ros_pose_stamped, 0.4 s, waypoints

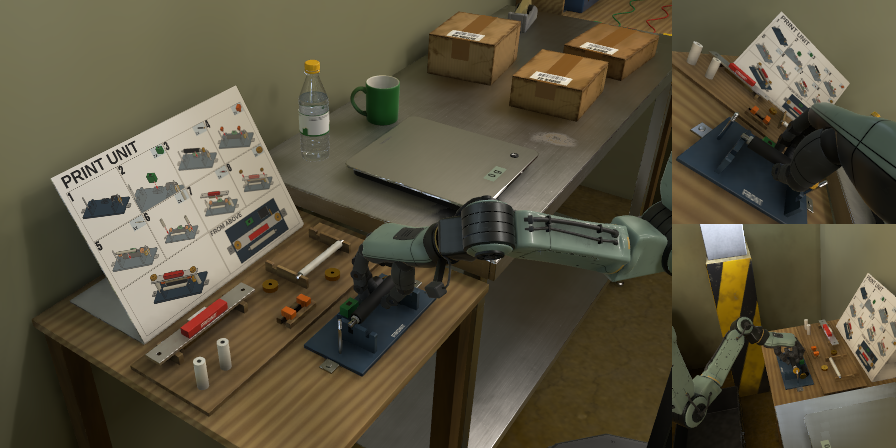R 552 -101 20, 12 -23 -97, 65 -72 25, 16, tips 19 37 148, 31 72 150, 8 73 150, -13 51 67. Base. Camera 815 840 813, -17 -81 -56, -98 22 -2
pose: {position: {x: 0.5520, y: -0.1014, z: 0.0201}, orientation: {x: 0.927, y: 0.351, z: 0.015, w: 0.130}}
gripper: {position: 0.0161}
thumb: {thumb_x: 0.0191, thumb_y: 0.0373, thumb_z: 0.1481}
index: {index_x: 0.0305, index_y: 0.0723, index_z: 0.1502}
middle: {middle_x: 0.0077, middle_y: 0.0728, middle_z: 0.1495}
ring: {ring_x: -0.0134, ring_y: 0.0514, ring_z: 0.0669}
base: {forward: 0.0000, left: 0.0000, turn_left: 0.000}

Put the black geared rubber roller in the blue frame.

pose: {position: {x: 0.5545, y: -0.0995, z: 0.0157}, orientation: {x: 0.928, y: 0.349, z: 0.027, w: 0.128}}
gripper: {position: 0.0013}
thumb: {thumb_x: 0.0215, thumb_y: 0.0594, thumb_z: 0.1409}
index: {index_x: 0.0286, index_y: 0.0594, index_z: 0.1458}
middle: {middle_x: 0.0072, middle_y: 0.0615, middle_z: 0.1446}
ring: {ring_x: -0.0134, ring_y: 0.0515, ring_z: 0.0668}
